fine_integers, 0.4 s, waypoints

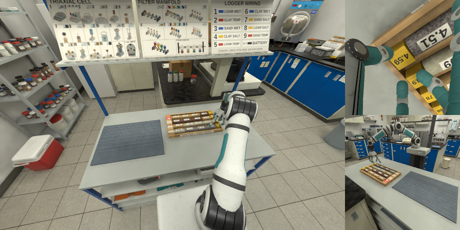R 633 -355 941, 0 0 -100, 100 -1 0, 44, tips 0 -33 146, 93 -31 144, 17 23 146, -17 23 146, -94 -31 143. Base. Camera 26 169 1664, 72 -14 -68, -18 -98 0
63275,-35476,94117,22351,22074,20,4389,0,-3285,14608,9309,-3055,14396,1741,2283,14607,-1680,2273,14614,-9403,-3074,14344,0,0,0

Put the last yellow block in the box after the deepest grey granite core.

56148,-31573,99934,22286,22035,108,6735,0,-4373,14638,10818,-3494,13381,2458,3390,14592,-2535,3404,14613,-11153,-3597,13040,5,15,0
